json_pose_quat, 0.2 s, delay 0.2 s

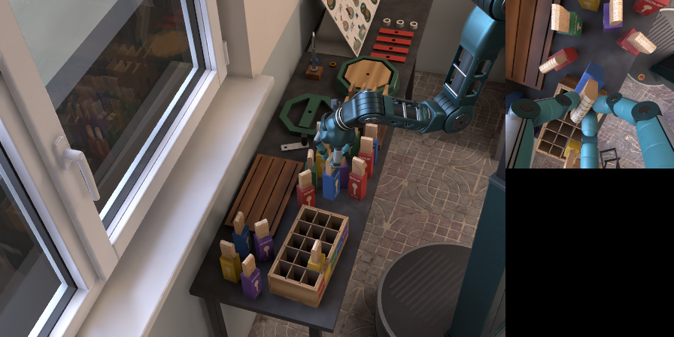R 272 323 241, 9 3 -100, -94 -34 -10, 14, tips 0 -21 153, 11 6 150, -11 6 150. Base. Camera -586 1179 1527, 56 -39 -73, -64 -76 -9
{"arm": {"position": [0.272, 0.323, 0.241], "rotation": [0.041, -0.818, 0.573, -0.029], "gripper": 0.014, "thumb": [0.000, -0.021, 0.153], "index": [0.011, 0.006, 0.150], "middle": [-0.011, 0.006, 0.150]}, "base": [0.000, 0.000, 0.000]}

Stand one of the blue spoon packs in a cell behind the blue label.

{"arm": {"position": [0.201, 0.400, 0.269], "rotation": [0.040, -0.841, 0.538, -0.029], "gripper": 0.000, "thumb": [0.000, -0.007, 0.147], "index": [0.001, 0.000, 0.144], "middle": [-0.001, 0.000, 0.144]}}
